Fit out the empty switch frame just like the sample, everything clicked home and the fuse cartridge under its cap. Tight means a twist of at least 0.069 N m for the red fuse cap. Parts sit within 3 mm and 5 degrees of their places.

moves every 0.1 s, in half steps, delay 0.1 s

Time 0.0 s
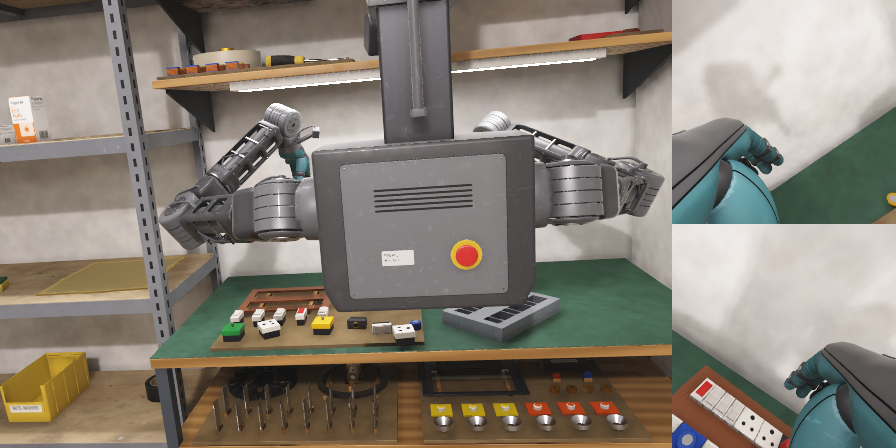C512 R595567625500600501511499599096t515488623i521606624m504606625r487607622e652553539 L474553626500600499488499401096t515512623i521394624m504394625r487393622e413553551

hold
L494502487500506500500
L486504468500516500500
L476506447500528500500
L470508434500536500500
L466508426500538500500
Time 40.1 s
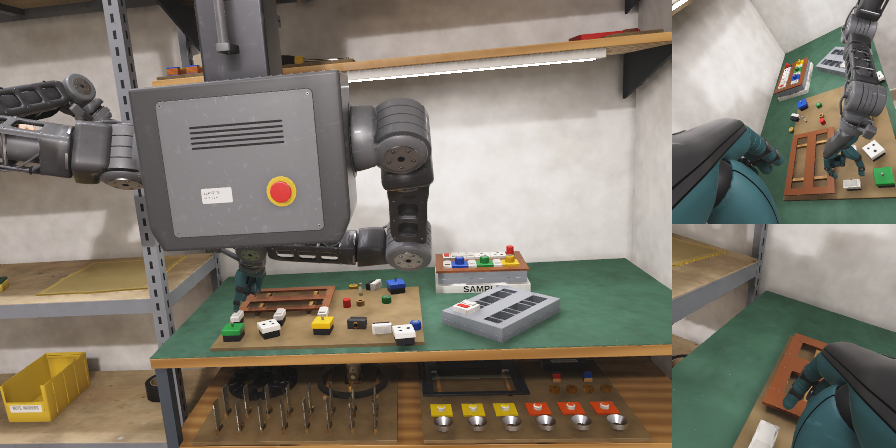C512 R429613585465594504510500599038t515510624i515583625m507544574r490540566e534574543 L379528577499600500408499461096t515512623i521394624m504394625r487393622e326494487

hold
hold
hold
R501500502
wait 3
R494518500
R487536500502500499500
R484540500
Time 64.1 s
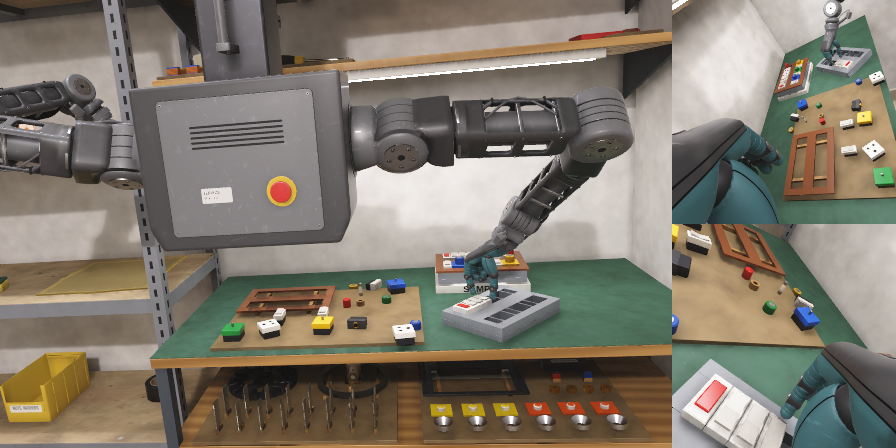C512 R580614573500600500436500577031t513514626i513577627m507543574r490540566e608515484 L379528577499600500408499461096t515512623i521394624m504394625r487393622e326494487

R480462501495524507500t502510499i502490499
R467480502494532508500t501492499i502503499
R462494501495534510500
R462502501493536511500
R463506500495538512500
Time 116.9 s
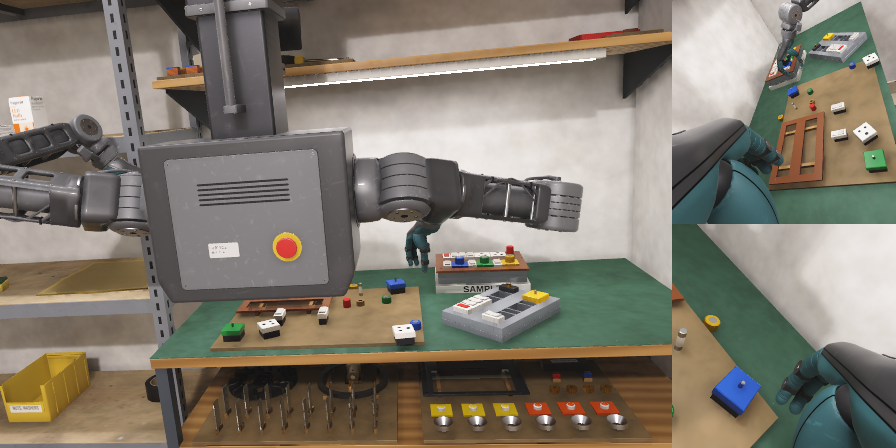C512 R546607617500600500476500597057t515510624i524583625m506583625r490540566e601555517 L379551577499600500408499461096t515512623i521394624m504394625r487393622e326516487

R437514538500512500500
R463526521500508500500
R487532509
R500526500
R502510499
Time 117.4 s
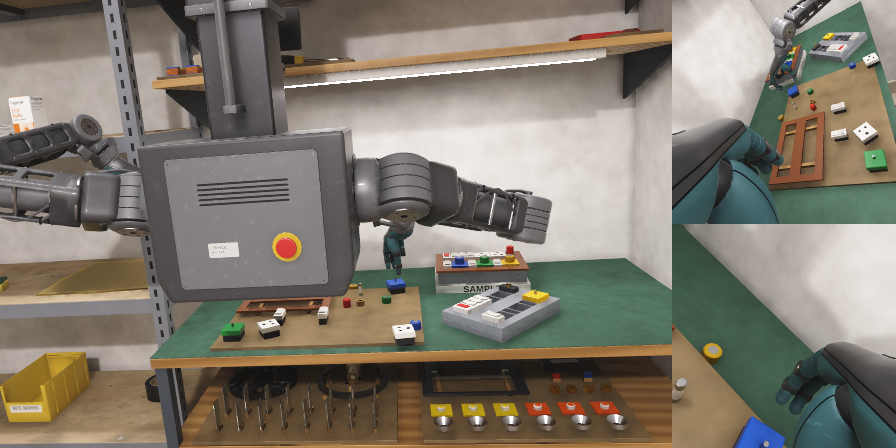C512 R532612625500600500485500599057t515510624i524583625m506583625r490540566e592563529 L379551577499600500408499461096t515512623i521394624m504394625r487393622e326516487

hold
hold
R500518500501498502500
R501536502503496500500e500504497
R501542502
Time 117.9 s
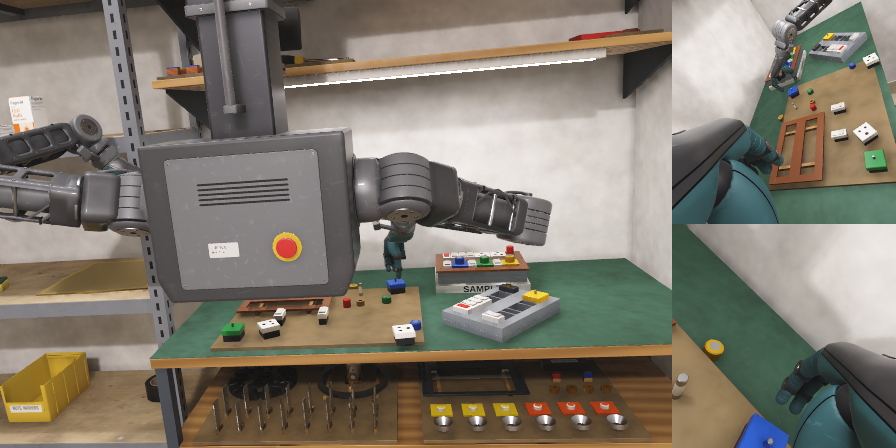C512 R532614626500600500484500599057t515510624i524583625m506583625r490540566e592563529 L379551577499600500408499461096t515512623i521394624m504394625r487393622e326516487

R501534502
R500522500
hold
hold
Rt500507500i500494500m500494500
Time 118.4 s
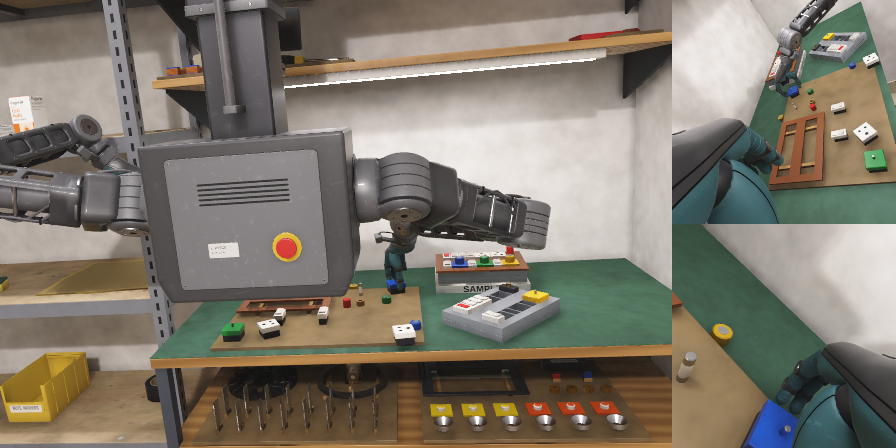C512 R533621626500600501483499599057t515510624i524583625m506583625r490540566e591565528 L379551577499600500408499461096t515512623i521394624m504394625r487393622e326516487

Rt501505500i499498500m500498500
Rt501518498i499492499m500492498r500500498
Rt500504500i500495500m500495500r500500501
Rt500498500r500500501
Rt500508499i500495500m500496500r500500501
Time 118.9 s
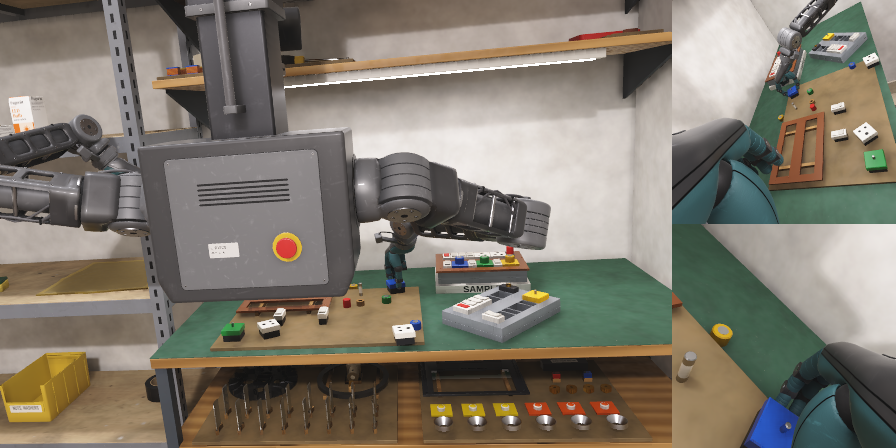C512 R533621626500600501483499599043t515519624i524577625m506577625r490540566e591565528 L379551577499600500408499461096t515512623i521394624m504394625r487393622e326516487

Rt502527493i499489498m500490497r500500497
Rt504542485i498483496m500484494
R500496500i498482495m499483493r500500497
R500476500t504538486i498480495m499481493r500500497
R505456493t504535488i498481495m499482494r500500497
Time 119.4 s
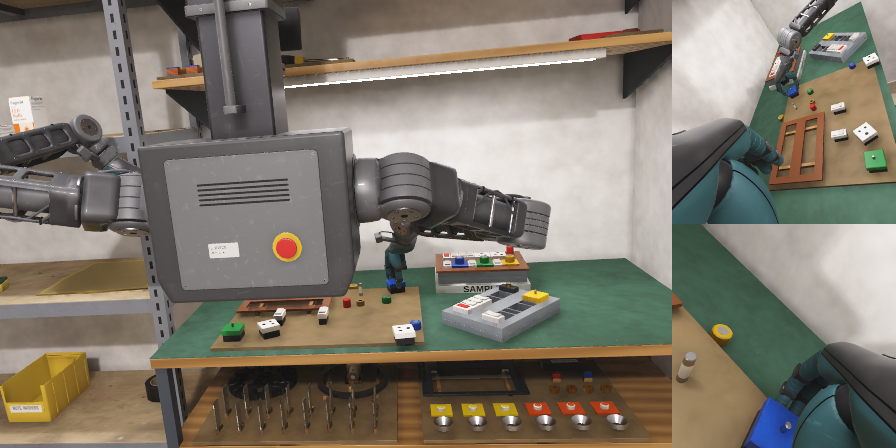C512 R532619626500600501483499599039t515522624i523575625m506575625r490540563e592564528 L379551577499600500408499461096t515512623i521394624m504394625r487393622e326516487

R524450469500494500500t503531490i499483496m500484495r500500497
R546456443498488501500t503527492i499486497m500487496r500500497
R562472421498484501500t503523494i499489498m500489497
R567484412500482500500t502520496i499490499m500490498r500501497
R568490408500480500500t502518496i499491499m500491498
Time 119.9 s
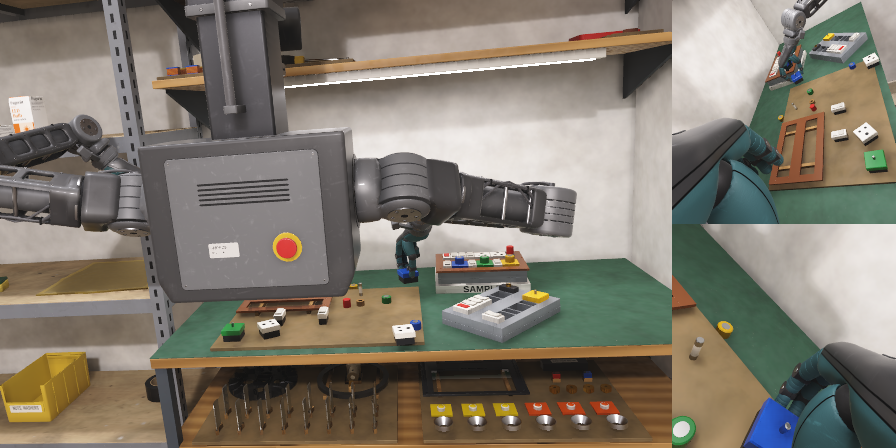C512 R542610613500600501475499597039t515521624i524575625m506575625r490540559e600557517 L379551577499600500408499461096t515512623i521394624m504394625r487393622e326516487

R568490408500480500500t501517496m499492498
R570490409498482501500t501516497i499492499m499492498r500501499
R568490410498482501500t502518496i499491498m499491498
R568490410498482501500t502521495i499489498m500490497r500501499
R568490408500480500500t502523494m500489497r500501499
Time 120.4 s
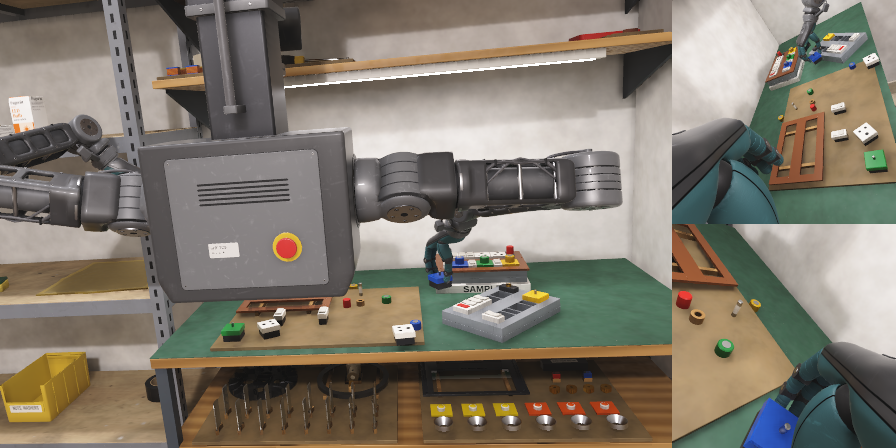C512 R562607586500600501457499590040t516521624i524575625m506575625r490542556e608535484 L379551577499600500408499461096t515512623i521394624m504394625r487393622e326516487

R568488408501480502500t502524494i499488498
R570490409498482501500e479438413
R568490410498482501500e474456417
R565490413500480500500
R559494418500482500500
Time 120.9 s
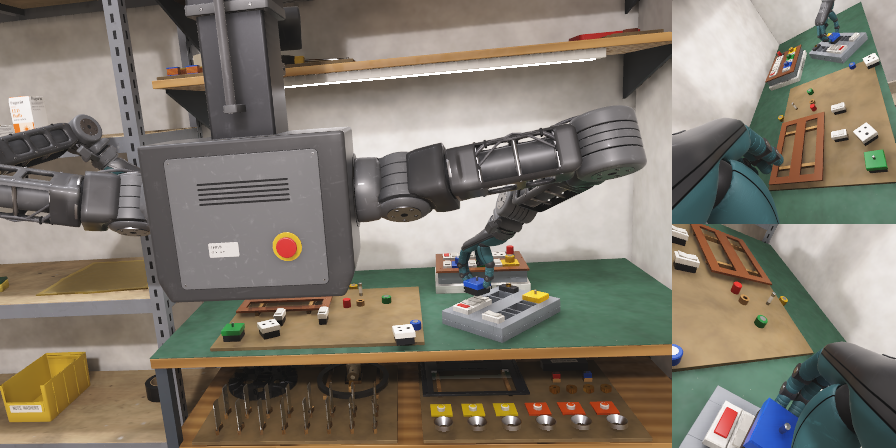C512 R578605564499600502444498582039t516521624i524575625m506575625r490543556e603521466 L379551577499600500408499461096t515512623i521394624m504394625r487393622e326516487

R551502430500484500500
R532518457
R511532482498496501500
R502526499
hold
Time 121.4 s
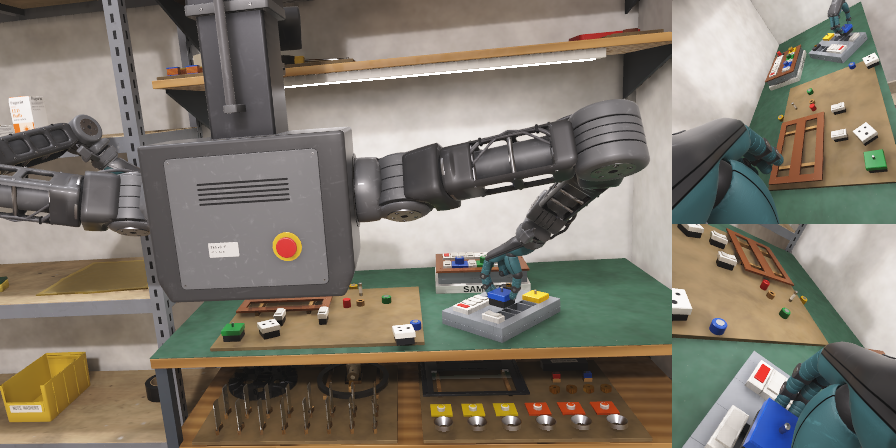C512 R586609551498600502436498577039t516521624i524575625m506575625r490543555e599519456 L379551577499600500408499461096t515512623i521394624m504394625r487393622e326516487

R500502500
hold
R500502500
R500514500500498497500
R500526500
R498526501
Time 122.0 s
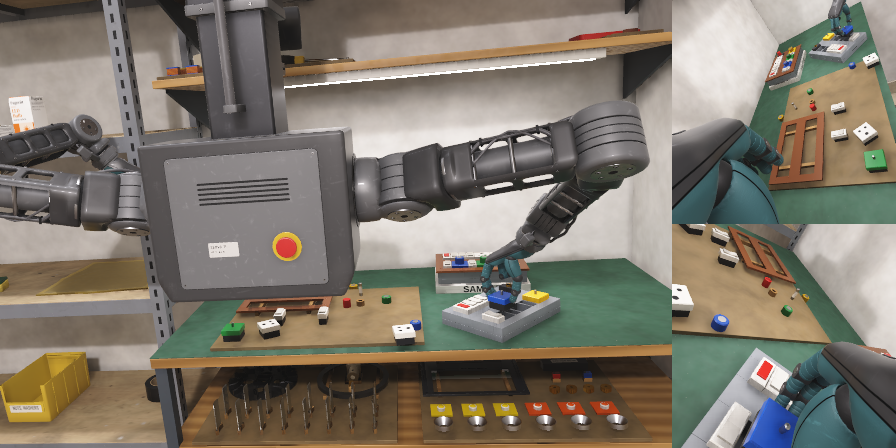C512 R587611551499600502436498577039t516521624i524575625m506575625r490543555e599519456 L379551577499600500408499461096t515512623i521394624m504394625r487393622e326516487

R500518500
R500514500
R500514500
R500516500
R500518500
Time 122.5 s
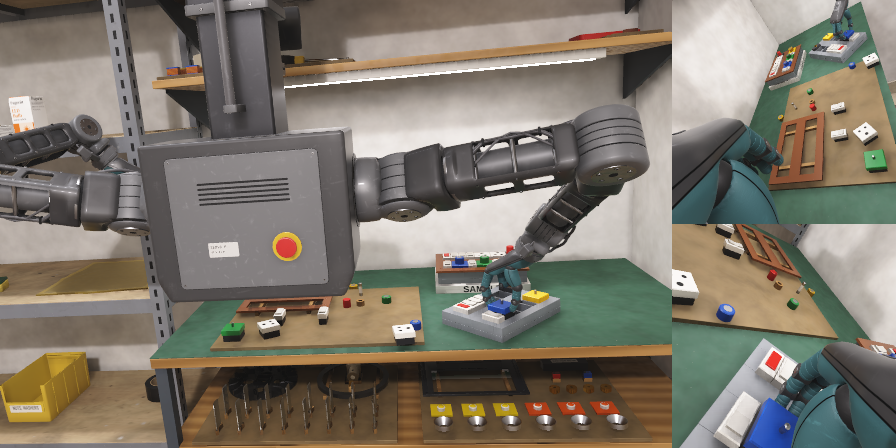C512 R586616552500600502436499576039t516521624i524575625m506575625r490543555e601521459 L379551577499600500408499461096t515512623i521394624m504394625r487393622e326516487

R500514500
hold
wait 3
R500500500
R500502500t501517496i499491499m500492498
Rt500506499i500497499m500497499
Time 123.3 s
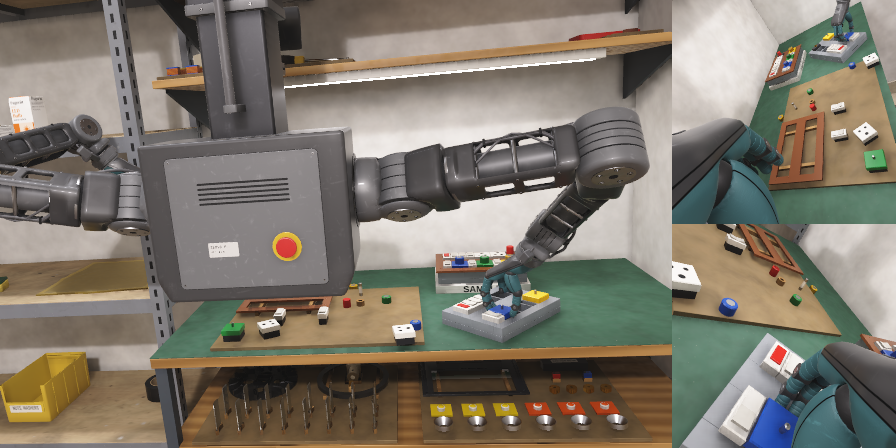C512 R586619552500600502436499576039t516521624i524575625m506575625r490543555e601522460 L379551577499600500408499461096t515512623i521394624m504394625r487393622e326516487

Rt500499500i500501500m500501500
Rt500497500i500503500m500503500
Rt500495500i500505500m500505500
Rt500493500i500506500m500506500r500498505
Ri500503500m500503500r500499505
Rt500497500r500500506
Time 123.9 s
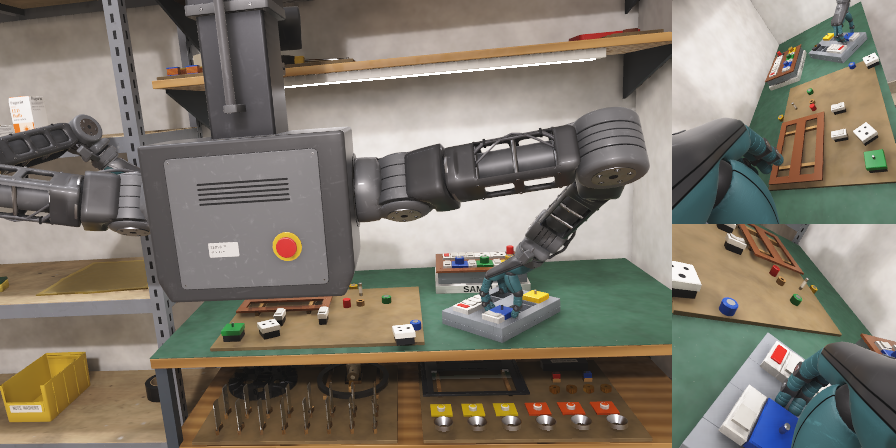C512 R586619552500600502436499576053t515514624i524582625m506581625r490542558e601522460 L379551577499600500408499461096t515512623i521394624m504394625r487393622e326516487

Ri500499500m500499500r500499506
hold
R500498500r500499503
R500492500r500500502
R500484500r500500501
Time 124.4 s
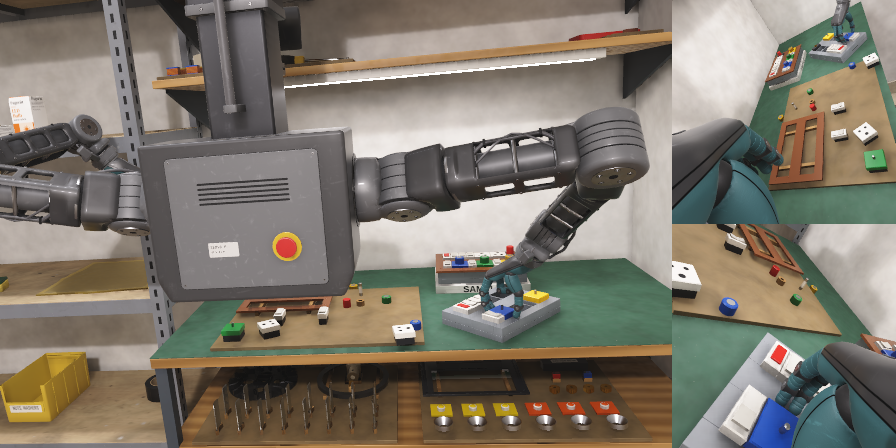C512 R586619552500600502436499577054t515512624i524581625m506581625r490540565e601522460 L379551577499600500408499461096t515512623i521394624m504394625r487393622e326516487

R500482500
R500486500
R500490500
R498492501t500506500i500494500m500494500
R498494501t500512500i500488500m500488500
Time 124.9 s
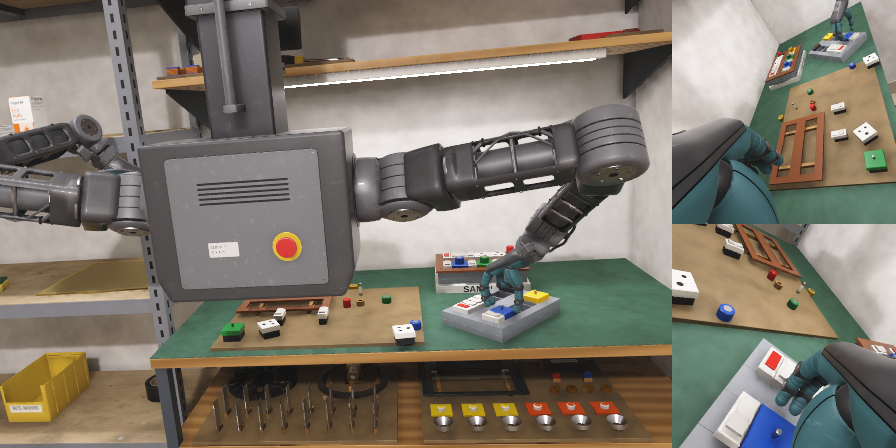C512 R587615552500600502436499576054t515512624i524581625m506581625r490540566e601521458 L379551577499600500408499461096t515512623i521394624m504394625r487393622e326516487

R498496501499500498500t500512500i500488500m500488500
Rt500511500i500487500m500488500
Rt500510500i500494500m500495500
R500502500498500501500t500503500i500494500m500495500
R500506500t500504500m500497500
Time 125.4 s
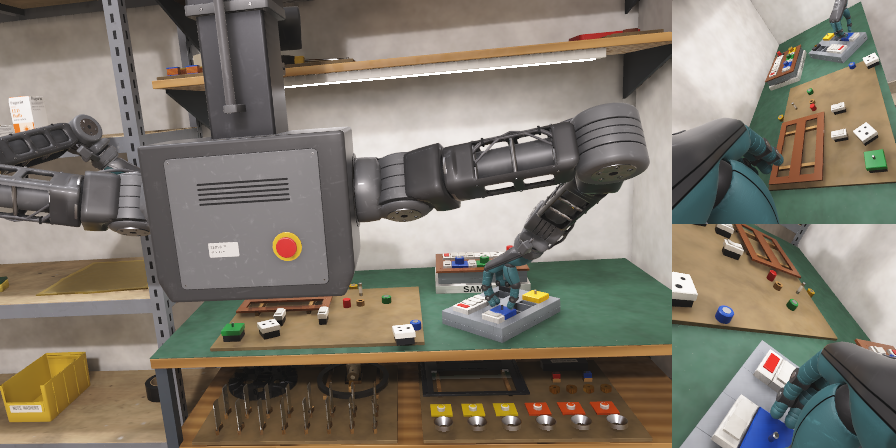C512 R586614552501600501436500576023t515527625i524565626m506565625r490540566e600520458 L379551577499600500408499461096t515512623i521394624m504394625r487393622e326516487

R500512500t500503499i500497499m500497499
R499516498t501513497i499493498m500494498r500500498
R499520496t500503499i500498499m500498499r500499500
R498526494t500508498i499497499m500497499r500500498
R494534492t500512497i499496499m500496499r500500497
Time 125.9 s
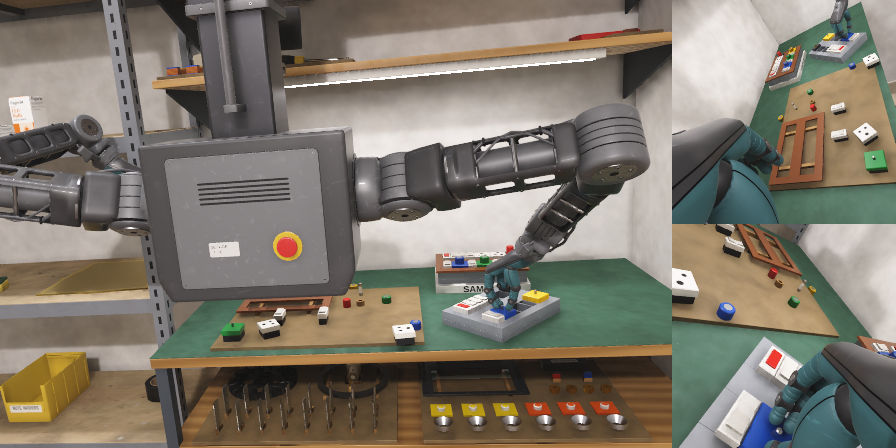C512 R587616551500600500436500577012t516532624i524559624m506560624r490540565e601521459 L379551577499600500408499461096t515512623i521394624m504394625r487393622e326516487

R492538491t500512497
R491538492r500500497
Rr500500497
Rt499508498i500498500m500501500
Rt499506499i500499500m500502501r500501497
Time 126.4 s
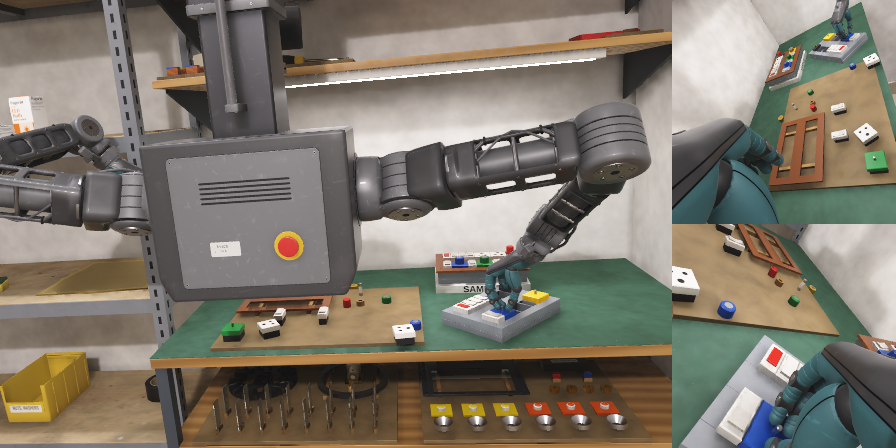C512 R587616551500600500436500577009t517534623i523559624m506556623r490540561e601521459 L379551577499600500408500461096t515512623i521394624m504394625r487393622e326516487

Rt499505499m500503501
R492528497t499502500i500501501m500504501r500500501
R492516499500498500500t498498501i500504501m500506501r500499505
R491506502t498494501i500506501m500507501r500498506
R494494505t498494501i501508501m500506501r500500506
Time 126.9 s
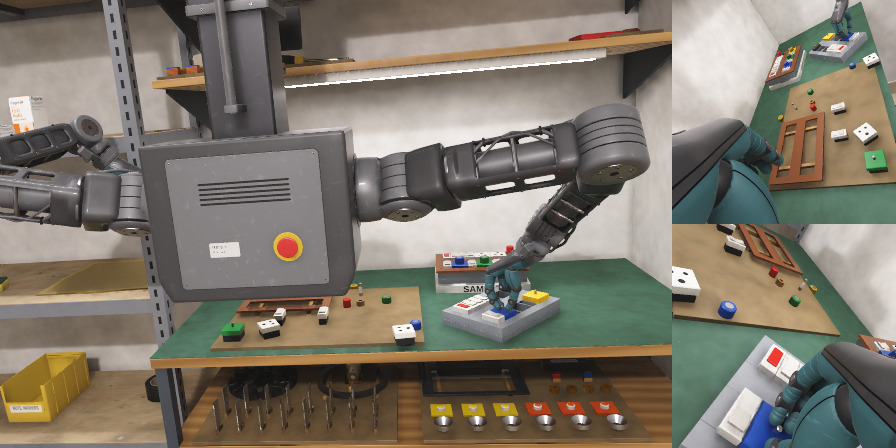C512 R587616551501600500435501576012t516533623i523559624m506561624r490540562e601521459 L379551577499600500408499461096t515512623i521394624m504394625r487393622e326516487

R495474504t499494501i501507501m500505501
R493454504500498500500m500502501
R464452504500490500500t500499500i500500501
R427464507500482500500t500494500i500505500m500506500
R403482509500474500500t500484500i500516500m500516500
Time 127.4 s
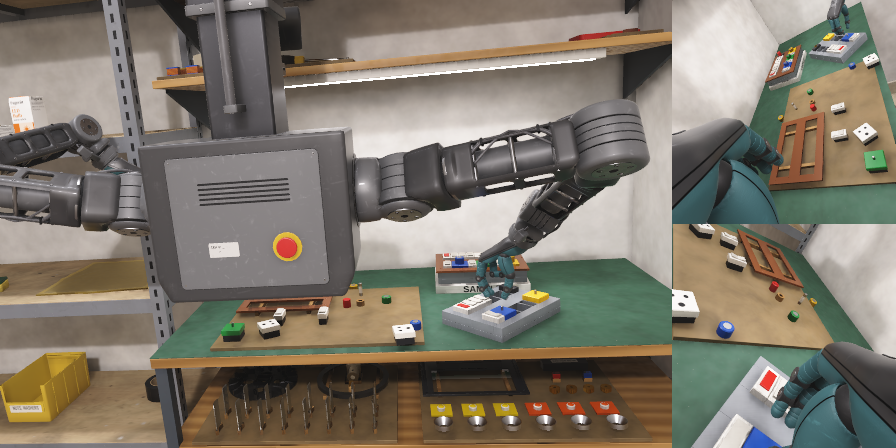C512 R581608552501600500432500573025t515527624i524567626m506567626r490540566e600519457 L379551577499600500408499461096t515512623i521394624m504394625r487393622e326516487

R390496510500470500500
R387500509501470502500t500489500
R387500509501470502500
R387502509500470500500
R387502509500470500500
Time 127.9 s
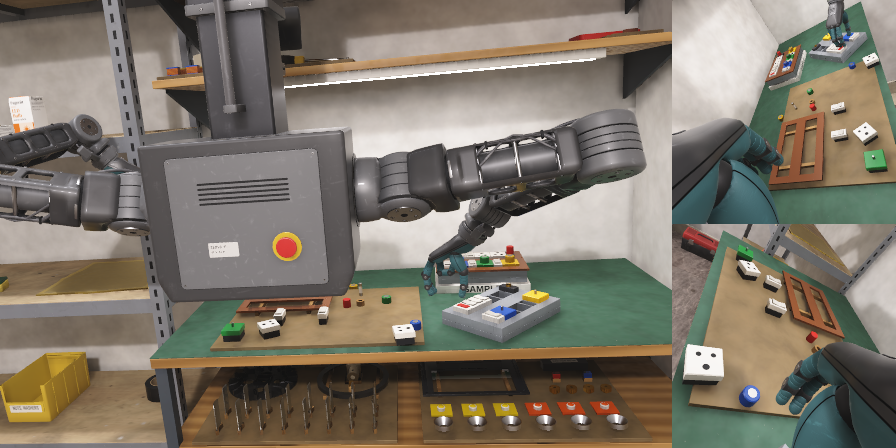C512 R552606555501600500415501552057t515511624i524583625m506583626r490541566e604522466 L379551577499600500408499461096t515512623i521394624m504394625r487393622e326516487

R388500511498470501500
R388500511498470501500
R387500509501470502500
R387502509501470502500
R387502509500470500500
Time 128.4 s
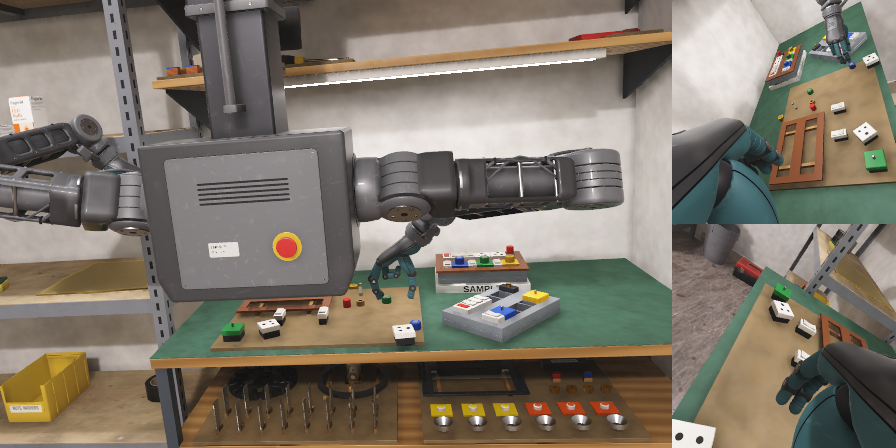C512 R523606558501600500404500527057t515511624i524583625m506583626r490541566e608538489 L379551577499600500408499461096t515512623i521394624m504394625r487393622e326516487

R387500509500470500500e468576619
R387500509500470500500e456564621
R387500509501470502500
R387500509501470502500
R387502509500470500500
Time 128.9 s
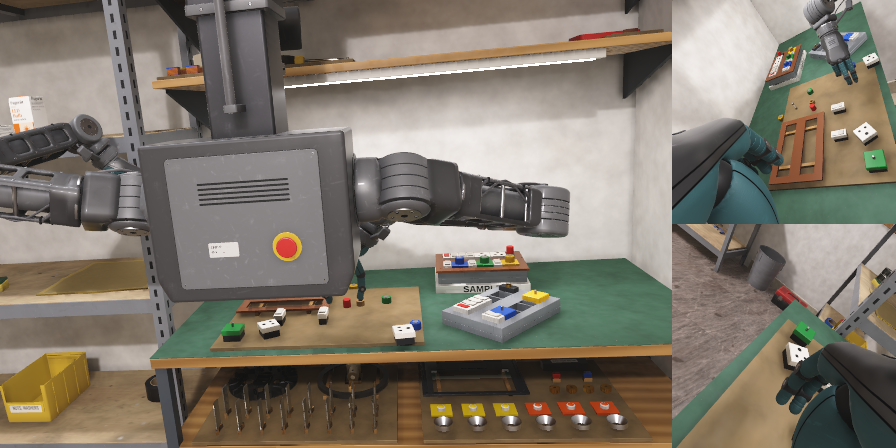C512 R490606561501600500400501497057t515510624i524583625m506583626r490541566e595561526 L379551577499600500408499461096t515512623i521394624m504394625r487393622e326516487

R387500509500470500500
R387500509501470502500
R386500508501470502500
R389502508501472502500e392514576
R401504508500474500500
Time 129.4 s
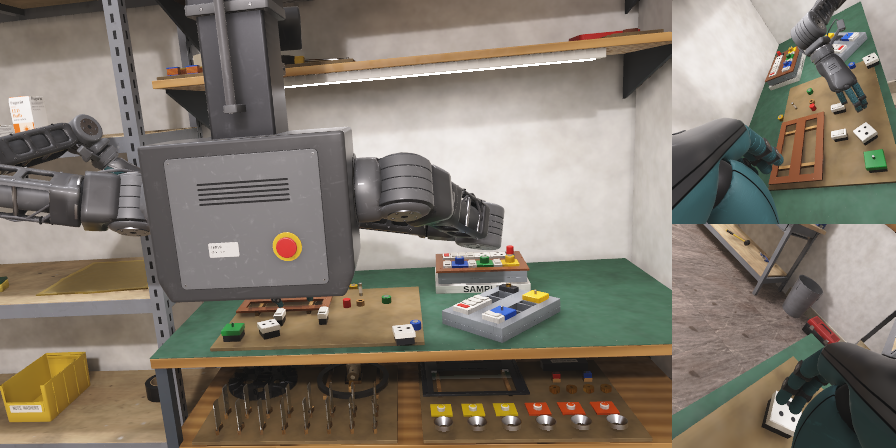C512 R460607564501600501405501470057t515511624i524583625m506583626r490541566e568569551 L379551577499600500408499461096t515512623i521394624m504394625r487393622e326516487

R419510506500478500500
R452524502501486502500
R482534500
R500526500
hold
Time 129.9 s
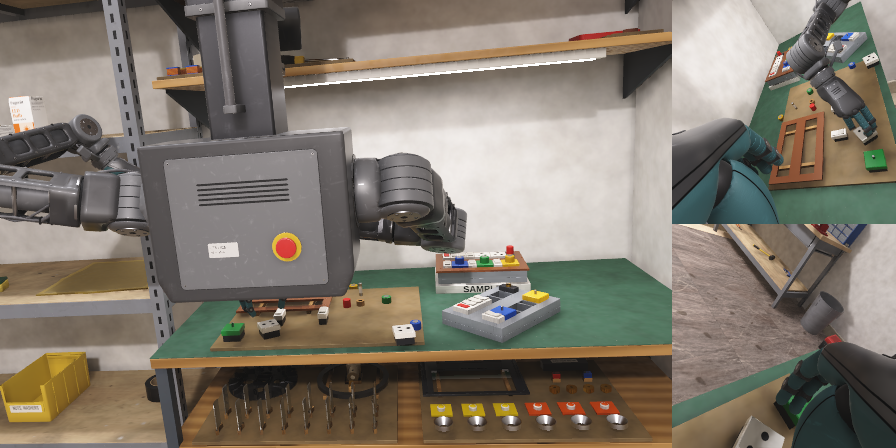C512 R449612565500600501408501460057t515511624i524583625m506583626r490541566e556571556 L379551577499600500408499461096t515512623i521394624m504394625r487393622e326516487

R498502501
hold
R500504500
R500518500
R500534500498498501500
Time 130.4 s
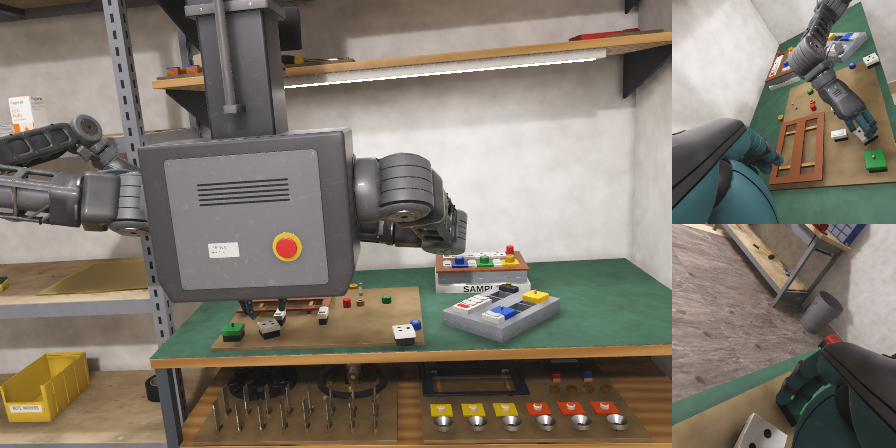C512 R449613565500600501408501460057t515511624i524583625m506583626r490541566e556572556 L379551577499600500408499461096t515512623i521394624m504394625r487393622e326516487

R499540498
R500536500
R500522500
R500508500
hold
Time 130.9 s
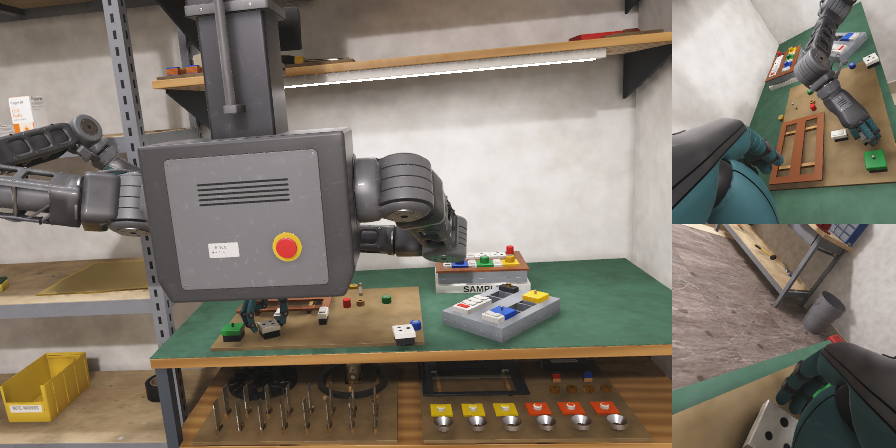C512 R448621565500600500409500459057t515511624i524583625m506583626r490541566e555576554 L379551577499600500408499461096t515512623i521394624m504394625r487393622e326516487

Rt500507500i500494500m500494500
Rt500505500i500498500m500498499
Rt501519498i499491499m500492498r500500498
Rt500504500i500495500m500495500r500499500
Rt500498500i500495500
Rt501508499i500495500m500496500
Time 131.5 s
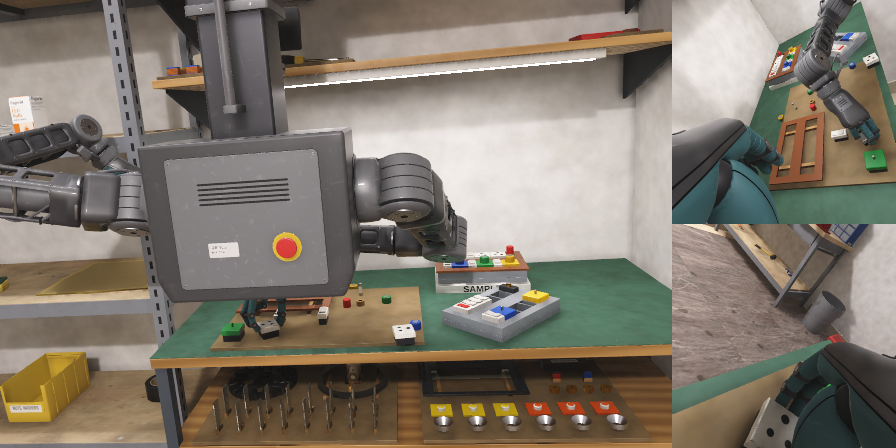C512 R448621565500600501409500459042t515519624i524577625m506577625r490540565e555576554 L379551577499600500408499461096t515512623i521394624m504394625r487393622e326516487

Rt502528493i499489498m499491497r500501498
Rt504543484i498483496m499485494r500500497
R500496500t504540485i498482496m499483494r500500497
R500478500t504538486i498479495m500481494r500500497
R507456502500502500500t504534488i498480496m500482495r500500497
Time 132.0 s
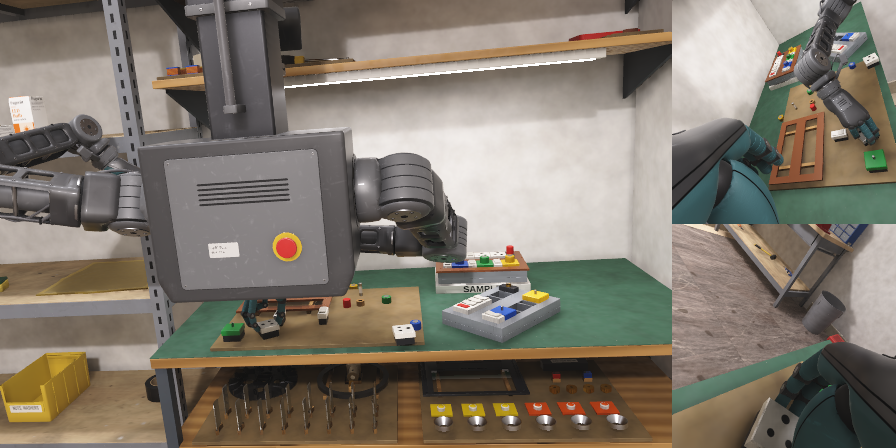C512 R449621565500600500409500459039t515522624i523576625m506576625r490540563e555576554 L379551577499600500408499461096t515512623i521394624m504394625r487393622e326516487

R535450507500510500500t503530490i499483496m500484495r500500497
R569458513499518498500t503526492i499486497m499487496r500500497e568472481
R595476513499524498500t502521495i499489498m499490497r500501497e591474462
R606488517500526500500t502518496i499490499m499491498e600476444
R609494517500528500500t502516497i499491499m500492498r500501498
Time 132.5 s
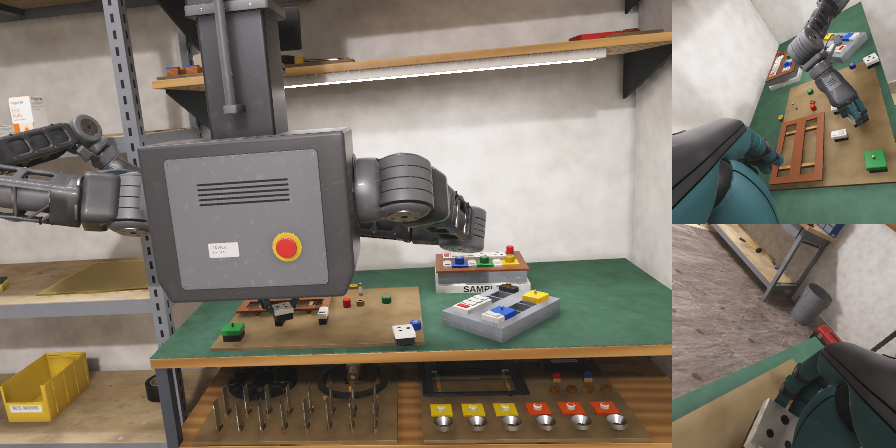C512 R461611567500600500405500470039t515522624i524576625m506576625r490540559e568570550 L379551577499600500408499461096t515512623i521394624m504394625r487393622e326516487

R609494517500528500500t502515497i499492499m500493498r500501498
R609494517500528500500
R609494517500528500500t502519496i499491498m500492498r500501499
R609494517499528498500t502522495i499489498m500490498r500502499
R609494517499528498500t502523494i499488498m500490497
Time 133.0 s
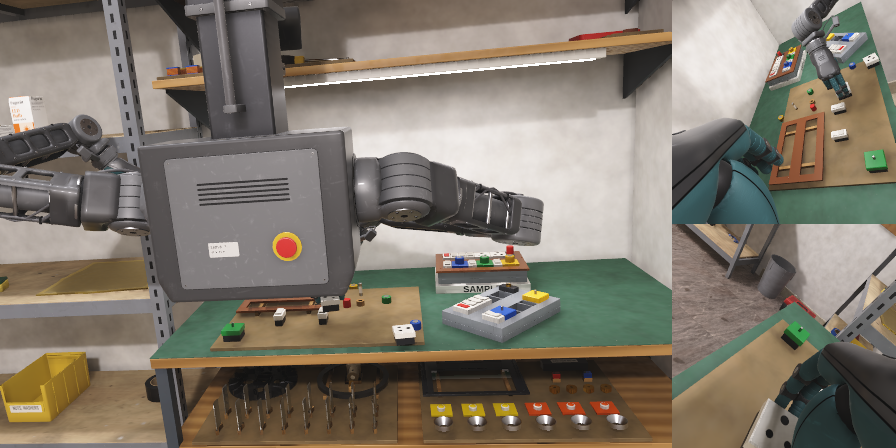C512 R493609572500600501400500498040t515521624i524576625m506576625r490542556e595561525 L379551577499600500408499461096t515512623i521394624m504394625r487393622e326516487

R609494517500528500500t502524494m500489497
R609494517500528500500t502523494
R609494517500528500500
R611494519500526500500t501522494m499490497
R611494519500528500500
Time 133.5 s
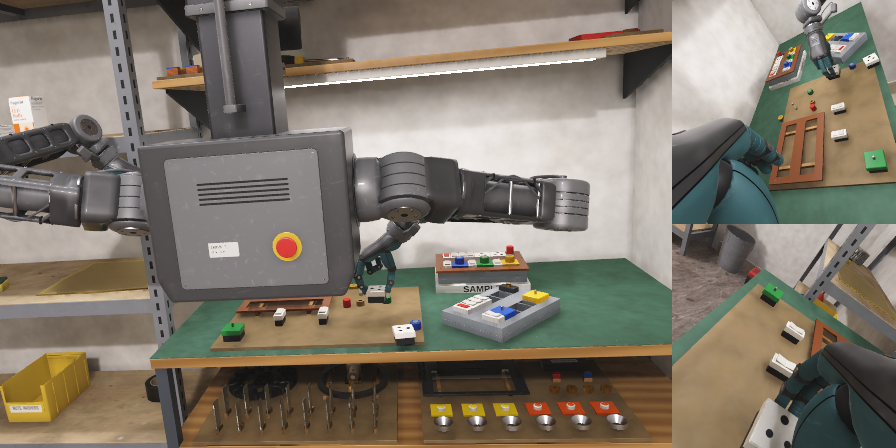C512 R519608575500600501402499521039t515521624i524576625m507576625r490544555e604552507 L379551577499600500408499461096t515512623i521394624m504394625r487393622e326516487

R609494517500528500500
R609494517500528500500
R609494517500528500500
R609494517500528500500
R609494517499528498500
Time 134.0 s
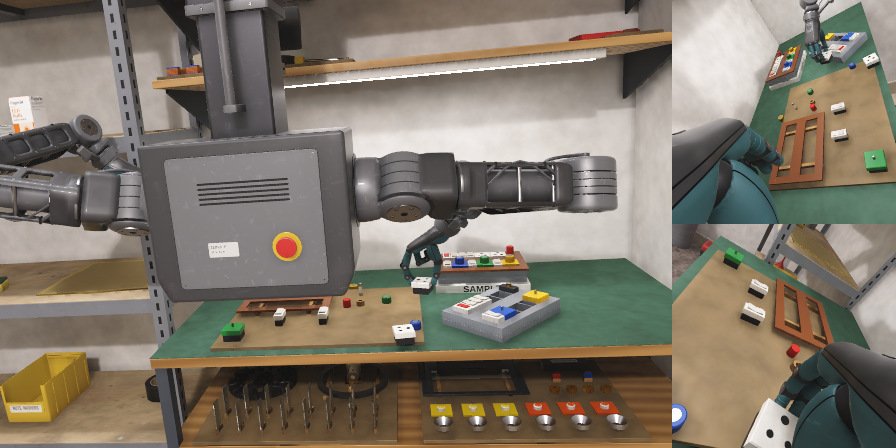C512 R548606580499600501411499545039t515521624i524576625m506576625r490544555e608540491 L379551577499600500408499461096t515512623i521394624m504394625r487393622e326516487

R609494517499528498500
R609494517502528499500
R611494516502528499500
R608496516500528500500
R597498515500524500500
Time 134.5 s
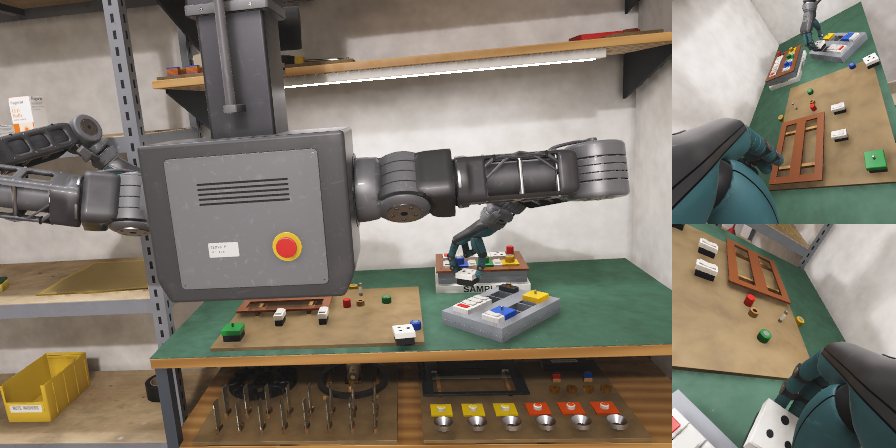C512 R578604584500600501425499566039t515521624i524576625m506576625r490544555e608534484 L379551577499600500408499461096t515512623i521394624m504394625r487393622e326516487

R580506513502520499500
R548522507502512499500
R518534503500506500500
R503526500
hold
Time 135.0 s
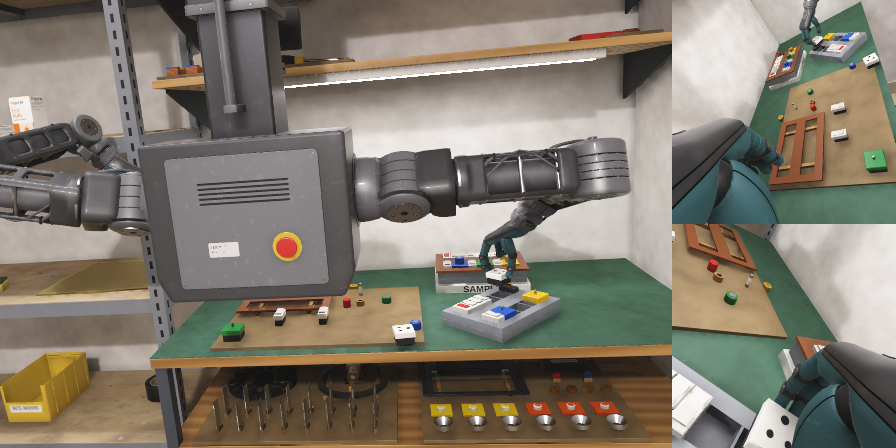C512 R595609586499600502436498577039t515521624i524576625m506576625r490544555e608534484 L379551577499600500408499461096t515512623i521394624m504394625r487393622e326516487

hold
hold
hold
hold
R503512500
R504526499498502501500
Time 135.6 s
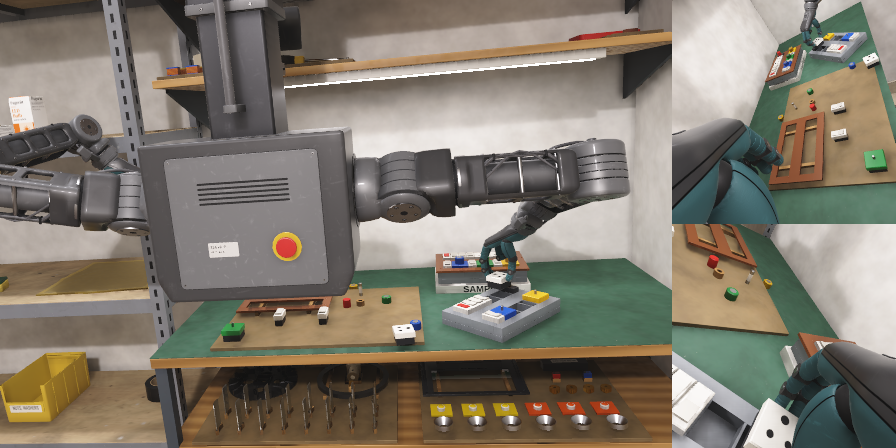C512 R595609586499600502436498577039t515521624i524576625m506576625r490544555e608534484 L379551577499600500408499461096t515512623i521394624m504394625r487393622e326516487

R502528499
R502520499
R502514499
R500514500
R498516501
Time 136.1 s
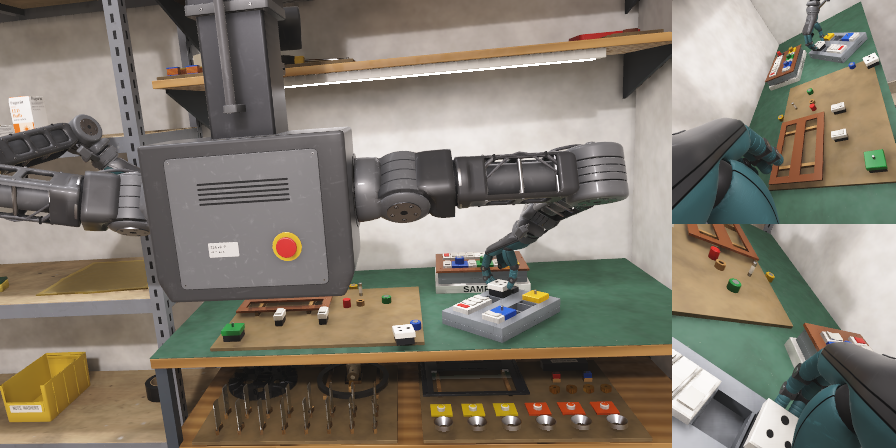C512 R596615586499600501437498578039t515521624i524575625m506576625r490544555e608536485 L379551577499600500408499461096t515512623i521394624m504394625r487393622e326516487

R498520501
R500514500
hold
hold
hold
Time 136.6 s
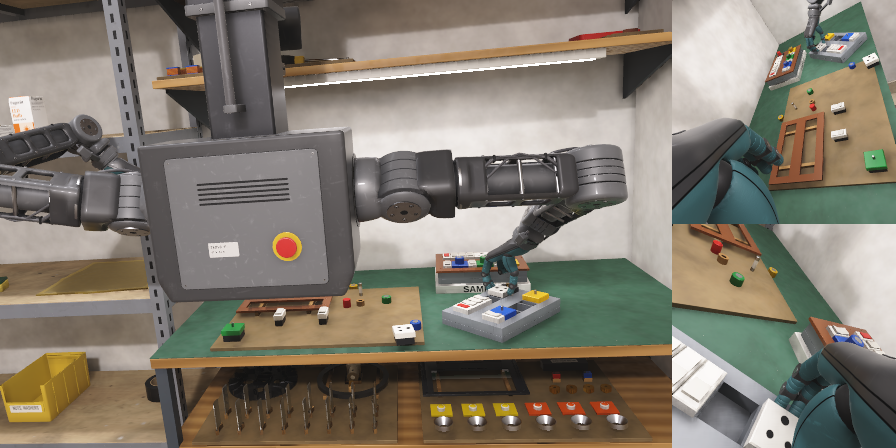C512 R595618586499600501437499578040t515521624i524575625m506575625r490544555e608537486 L379551577499600500408499461096t515512623i521394624m504394625r487393622e326516487

R498500501
R498502501t502517496i499492498m500492498
Rt501506499i500497499m500497499
Rt500499500i500501500m500501500
R500500500t500497500i500503500m500503500
Rt500496500i500505500m500505500
Rt500493500i500506500m500507500r500498504
Rt500495500i500503500m500503500r500499505
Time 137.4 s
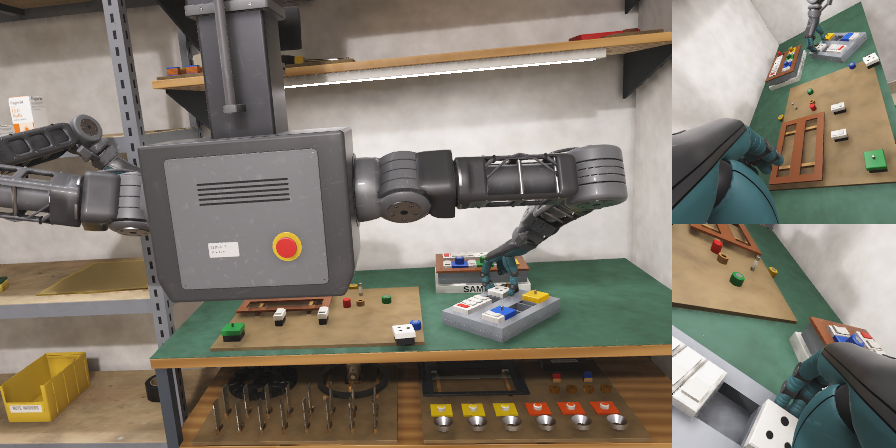C512 R595618586499600501437498578046t515517624i524578625m506578625r490544555e608537486 L379551577499600500408499461096t515512623i521394624m504394625r487393622e326516487

Rr500499505
Rr500499506
Rr500499505
R500498500r500499504
R500490500r500499502
